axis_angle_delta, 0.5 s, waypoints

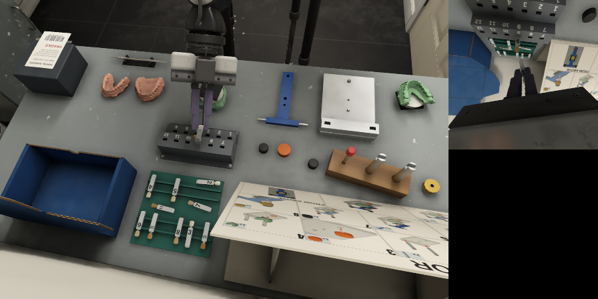R 739 -192 130, 75 -15 -64, -2 97 -24, 8. Base. Camera 1018 -112 609, -42 -7 -90, 2 100 -9

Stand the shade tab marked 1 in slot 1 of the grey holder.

position: -3.3 4.9 -5.8; rotation: 0.76 -0.20 -0.62 19.2; gripper: 0.0
